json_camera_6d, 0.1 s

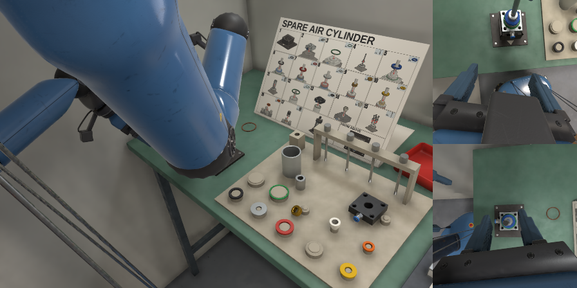R -29 -109 866, -24 51 83, 64 -56 53, 48. L -160 -25 846, 58 47 67, 44 50 -74, 94. Base. Camera 1431, -15 -77 -61
{"right": {"position": [-0.029, -0.109, 0.866], "rotation": [-0.729, -0.658, 0.189, 0.639, -0.555, 0.532], "gripper": 0.048}, "left": {"position": [-0.160, -0.025, 0.846], "rotation": [0.686, -0.724, -0.079, 0.444, 0.502, -0.742], "gripper": 0.094}, "base": [0.000, 0.000, 0.000]}

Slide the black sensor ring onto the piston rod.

{"right": {"position": [-0.021, -0.092, 0.844], "rotation": [-0.713, -0.670, 0.207, 0.660, -0.542, 0.520], "gripper": 0.053}, "left": {"position": [-0.160, -0.025, 0.846], "rotation": [0.686, -0.724, -0.079, 0.444, 0.502, -0.742], "gripper": 0.094}, "base": [0.000, 0.000, 0.000]}
